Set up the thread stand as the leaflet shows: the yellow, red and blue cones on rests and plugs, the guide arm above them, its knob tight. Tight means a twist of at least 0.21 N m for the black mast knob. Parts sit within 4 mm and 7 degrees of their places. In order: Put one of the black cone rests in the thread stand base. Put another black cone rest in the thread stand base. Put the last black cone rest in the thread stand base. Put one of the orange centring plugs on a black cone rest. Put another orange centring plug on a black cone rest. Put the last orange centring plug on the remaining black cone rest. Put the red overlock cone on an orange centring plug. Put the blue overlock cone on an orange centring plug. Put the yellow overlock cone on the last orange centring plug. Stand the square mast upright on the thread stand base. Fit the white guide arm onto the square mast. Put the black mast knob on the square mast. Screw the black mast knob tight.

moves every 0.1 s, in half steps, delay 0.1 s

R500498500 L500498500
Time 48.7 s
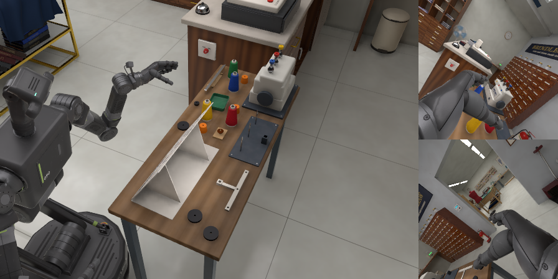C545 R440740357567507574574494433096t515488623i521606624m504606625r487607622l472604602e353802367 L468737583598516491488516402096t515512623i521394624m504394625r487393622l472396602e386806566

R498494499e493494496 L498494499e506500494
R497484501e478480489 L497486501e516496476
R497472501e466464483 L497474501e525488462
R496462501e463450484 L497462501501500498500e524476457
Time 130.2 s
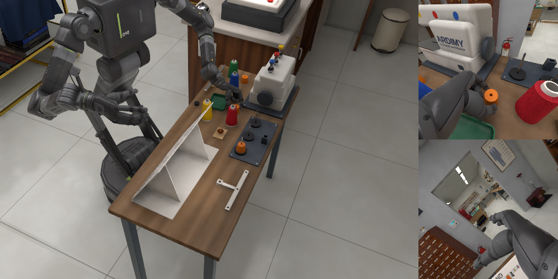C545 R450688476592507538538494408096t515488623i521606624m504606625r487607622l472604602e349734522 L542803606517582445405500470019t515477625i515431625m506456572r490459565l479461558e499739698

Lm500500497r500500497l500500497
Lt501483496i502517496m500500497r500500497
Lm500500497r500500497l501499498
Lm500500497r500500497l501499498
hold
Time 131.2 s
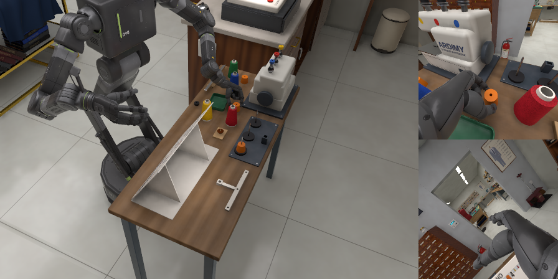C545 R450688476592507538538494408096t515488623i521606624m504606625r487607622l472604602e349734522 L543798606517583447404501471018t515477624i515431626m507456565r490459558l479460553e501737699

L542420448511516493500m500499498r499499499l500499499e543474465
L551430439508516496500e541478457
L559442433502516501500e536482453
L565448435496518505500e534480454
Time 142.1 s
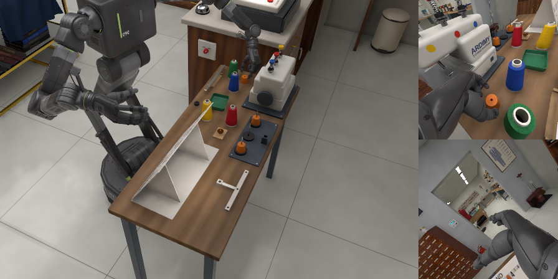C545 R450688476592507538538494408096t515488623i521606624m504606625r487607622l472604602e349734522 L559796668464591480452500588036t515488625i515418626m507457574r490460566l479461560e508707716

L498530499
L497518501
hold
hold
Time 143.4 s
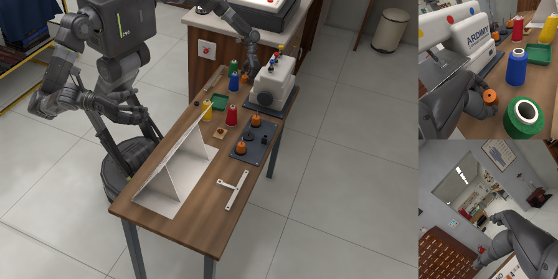C545 R450688476592507538538494408096t515488623i521606624m504606625r487607622l472604602e349734522 L559803668464591480452500588022t515480625i516429626m507457574r490460566l479461560e508714713

Lt500499499i500502499
Lt500493499i500508498m500500499r500500499l500500499
Lt500487497i501513496m500500497r500500497l500500497
Lt501483496i502516495
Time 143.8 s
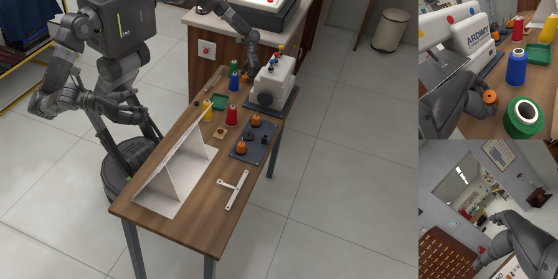C545 R450688476592507538538494408096t515488623i521606624m504606625r487607622l472604602e349734522 L559803668464591480452500588021t515479624i515431625m507457574r490460566l479461560e508714713

Li502515496m500500497r500500497l501500497
Lt501483496i502516496m500500497r500500497l501499498
Lm500500497l501499498
Lm500500497r500500497l500500498
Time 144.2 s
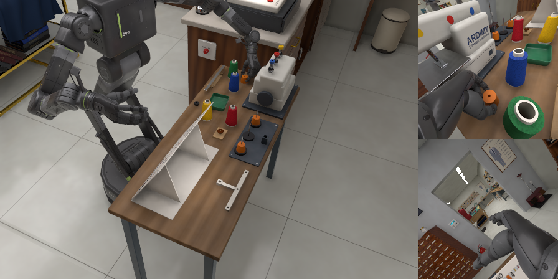C545 R450688476592507538538494408096t515488623i521606624m504606625r487607622l472604602e349734522 L559803668464591480452500588019t515478624i515432625m507456570r490460562l479460556e508714713

hold
L500494500m500500497r500499497l500500498
L499470497500498500500
L498444493500496500500m500500497r500499498l500499498e492458531
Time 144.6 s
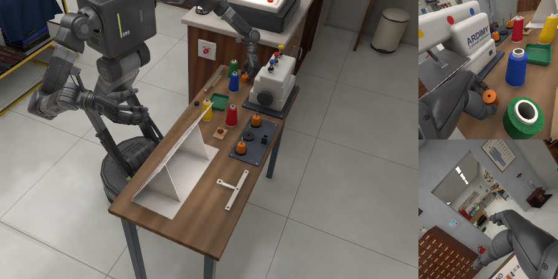C545 R450688476592507538538494408096t515488623i521606624m504606625r487607622l472604602e349734522 L559801668464591480451500587019t515478624i515432625m507456565r490459558l479460553e507712715

L492422479503488499500
L484416459506482500500
L477412440508476501500m500499499r500499499l500499499
L474420431508474502500
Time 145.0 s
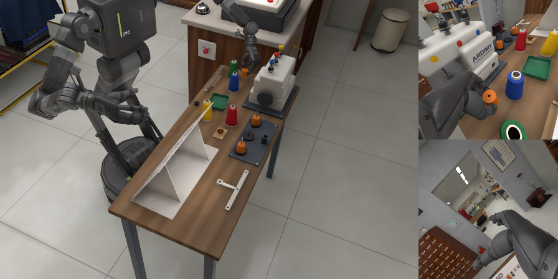C545 R450688476592507538538494408096t515488623i521606624m504606625r487607622l472604602e349734522 L556786661466592480442497581019t515478624i515432625m507456564r490459557l478459552e506696722

L475430427506474502500
L477440429504474499500r499498499
L478444430504474499500
L482452433504474499500
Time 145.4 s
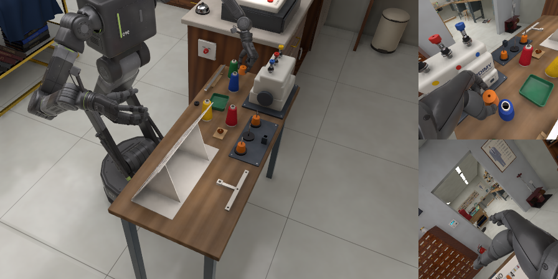C545 R450688476592507538538494408096t515488623i521606624m504606625r487607622l472604602e349734522 L552773647470593478428494569019t515478624i515432625m507455563r490457556l478458551e505686724

L484458434504474499500
L485462428503472499500
L488466419503470499500
L494472408503466497500
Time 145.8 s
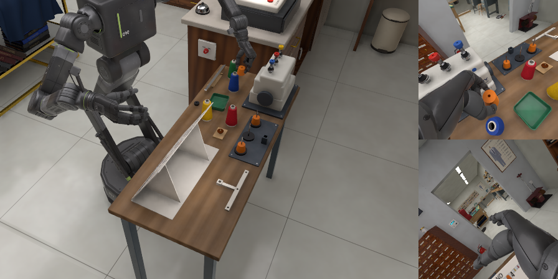C545 R450688476592507538538494408096t515488623i521606624m504606625r487607622l472604602e349734522 L549766634475594475418493557019t515478624i515432625m507455563r490457556l478458551e506688724

L502484402503464497500
L510496396501462496500
L517510396499460496500
L519520397500460494500
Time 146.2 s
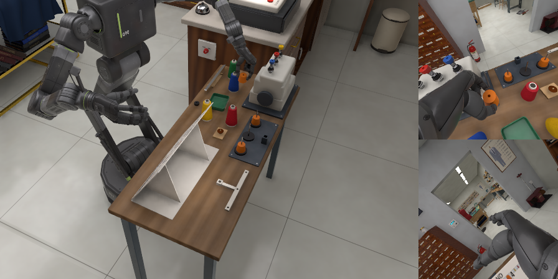C545 R450688476592507538538494408096t515488623i521606624m504606625r487607622l472604602e349734522 L550764611485594471405494531019t515478624i515432625m507455563r490457556l478458551e512711709

L519524397498462493500
L515524395497462495500
L511520394495462496500e504568371
L508516391495462496500e499554367
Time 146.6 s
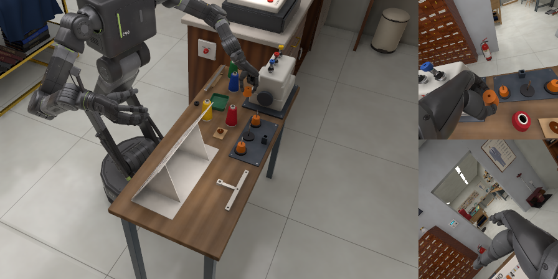C545 R450688476592507538538494408096t515488623i521606624m504606625r487607622l472604602e349734522 L554768593495594467400497508019t515478624i515432625m507455563r490457556l478458551e514725692

L506510391495464496500e493542365
L501510393493466496500e486530367
L500512397493470496500
L497518411495476496500
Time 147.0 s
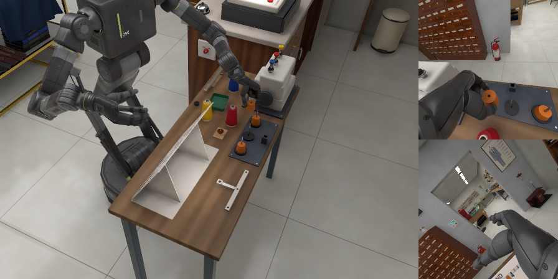C545 R450688475592507538538494408096t515488623i521606624m504606625r487607622l472604602e349733522 L556770567507592462402500481019t515478624i515432625m507455563r490457556l478458551e512735659

L497526438494482498500
L498526468496488499500
L501516492
hold
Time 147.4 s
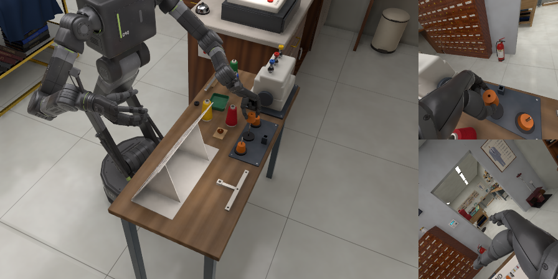C545 R450688475592507538538494408096t515488623i521606624m504606625r487607622l472604602e349734522 L555775558511591461404500472019t515478624i515432625m507455563r490457556l478458551e508737647

L501500504
Lt500484496
hold
hold
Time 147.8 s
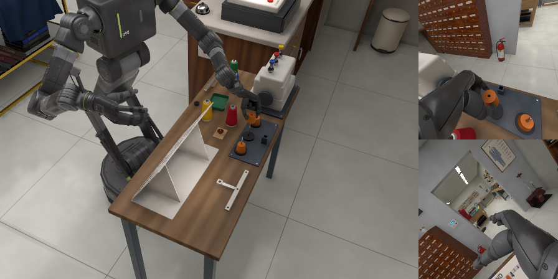C545 R450688476592507538538494408096t515488623i521606624m504606625r487607622l472604602e349734522 L556775558511591461404500472019t515478624i515432625m507455563r490457556l478458551e508737647

hold
L500498506
hold
hold
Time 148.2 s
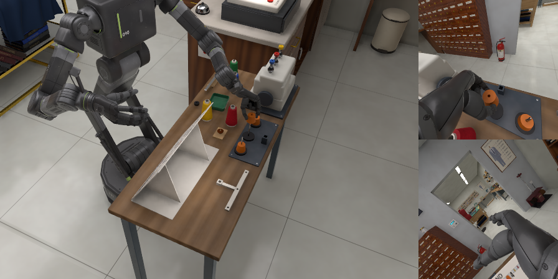C545 R450688475592507538538494408096t515488623i521606624m504606625r487607622l472604602e349734522 L556775558511591461404500472019t514478624i515432625m507455563r490457556l478458551e508737648

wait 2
L499502502
L499506502
L497508501
L497508501
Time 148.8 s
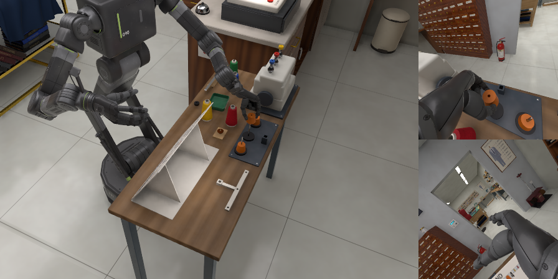C545 R450688475592507538538494408096t515488623i521606624m504606625r487607622l472604602e349734522 L555776558511591461404500472019t514478624i515432625m507455563r490457556l478458551e508737648

L497508501
L499508502
L499508502
L499508502
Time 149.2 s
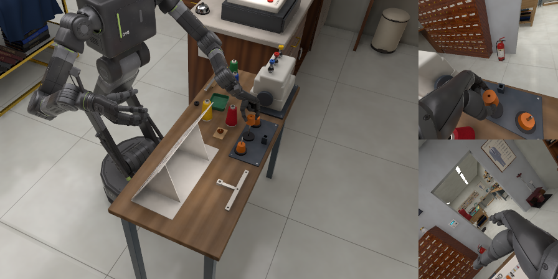C545 R450688475592507538538494408096t515488623i521606624m504606625r487607622l472604602e349734522 L555778558511591461404500472019t514478624i515432625m507455563r490457556l478458551e507738647

L499508502
L499508502
hold
hold
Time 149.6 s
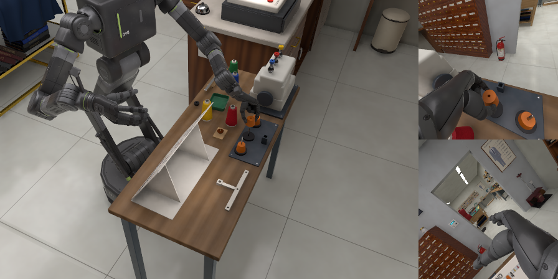C545 R450688475592507538538494408096t515488623i521606624m504606625r487607622l472604602e349734522 L555780558511591461404500472019t514478624i515432625m507455563r490457556l478458551e507738647

hold
hold
L501518503
L501538503
L499554504
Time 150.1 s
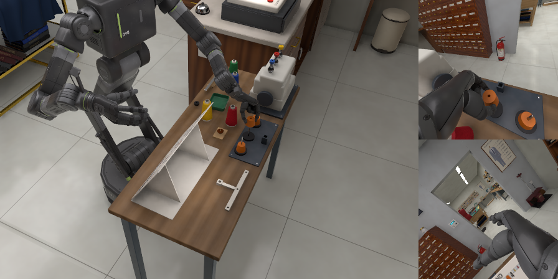C545 R450688475592507538538494408096t515488623i521606624m504606625r487607622l472604602e349734522 L555781558511591461404500472019t514478624i515432625m507455563r490457556l478458551e507738647

L499554504e491510495
L499552502e490508493
L499546502e490508491
L499536502
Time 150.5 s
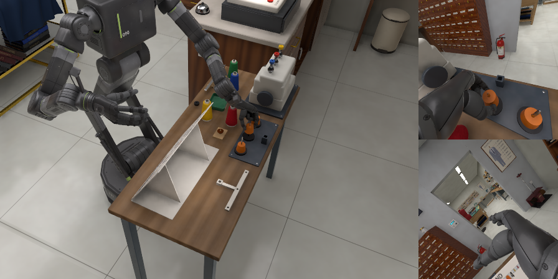C545 R450688475592507538538494408096t515488623i521606624m504606625r487607622l472604602e349734522 L555794558511591461404500472019t514478624i515432625m507455563r490457556l478458551e503741646

L499524504
L499510502
hold
hold
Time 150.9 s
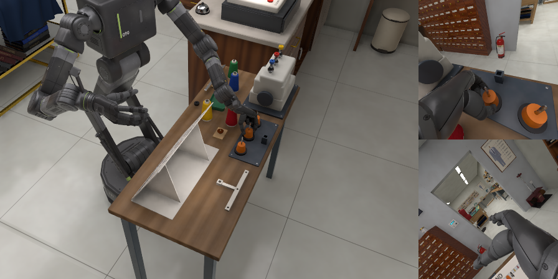C545 R450688475592507538538494408096t515488623i521606624m504606625r487607622l472604602e349734522 L555798558511591461404500472019t514478624i515432625m507455563r490457556l478458551e503742645

hold
Lt501492499i501509498
Lt500501500i500501500
Li500499500
Lt500501500i500498500
Lt500501500i500498500
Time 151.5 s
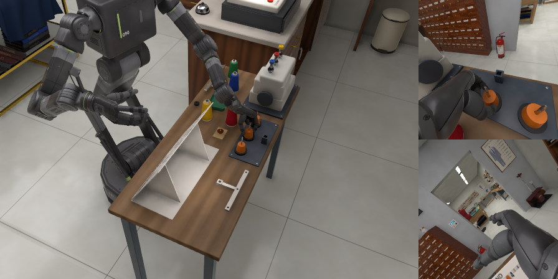C545 R450688475592507538538494408096t515488623i521606624m504606625r487607622l472604602e349734522 L555798558511591461404500472022t514480624i514431626m507455563r490457556l478458551e503742645

Lt500502500i500498500
Lt500508500i500491500m500501504r500502504l501502502
Lt501506500m500500506r500501504l501503503
Lm500500506r500502507l501502505
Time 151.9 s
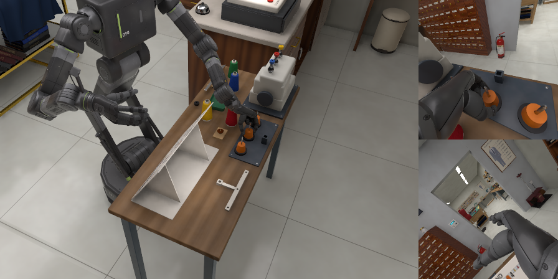C545 R450688475592507538538494408096t515488623i521606624m504606625r487607622l472604602e349734522 L555798558511591461404500472029t514484624i514424626m507456565r490458558l478460552e503742645

Li501498500m499500506
Lm499501505r500500503l500500503
Lr500500502
Lm500500502r500500502l500500502
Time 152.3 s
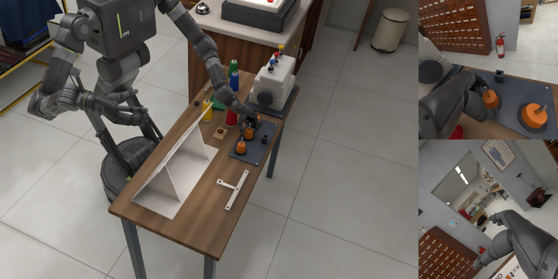C545 R450688475592507538538494408096t515488623i521606624m504606625r487607622l472604602e349734522 L555798558511591461404500472033t515486624i515420626m506457573r490459563l478461557e503742645

hold
Lr500500502l501500502
hold
Lr500501501
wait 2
L499472504t501502500i500497499
L498446508498500499500
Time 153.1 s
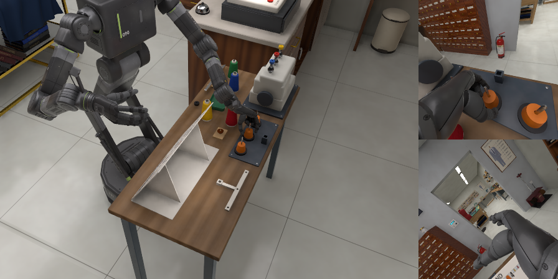C545 R450688475592507538538494408096t515488623i521606624m504606625r487607622l472604602e349734522 L555798558511591461404500472033t515486624i515420626m506456574r490460566l479461559e503742645

L489432522494502498500t500502500i500498500
L478438541492506498500
L463448564489510496500e513502597
L455452576485512495500e509500614
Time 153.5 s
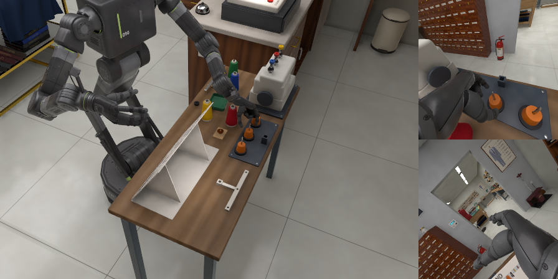C545 R450688475592507538538494408096t515488623i521606624m504606625r487607622l472604602e349734522 L553787561512590458403500474036t515488624i515418625m506456574r490460566l479461559e505742653

L449452580482512496500e504496619
L449448574482514498500e500490611
L453450562484512499500e499484594
L458458552485510500500
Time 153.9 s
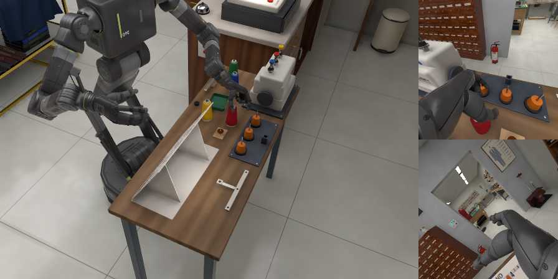C545 R450688476592507538538494408096t515488623i521606624m504606625r487607622l472604602e349734522 L542775577510583446401501483037t515488624i515418625m506456574r490460566l479461559e506740680

L469480536489506501500
L482502524494504500500
L492510512
hold
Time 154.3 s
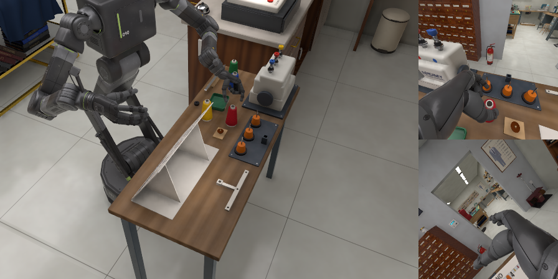C545 R450688476592507538538494408096t515488623i521606624m504606625r487607622l472604602e349734522 L536772584508580440401500487037t515488624i515418625m506456574r490460566l479461559e505739688

L500500500
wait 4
L502500501
hold
hold
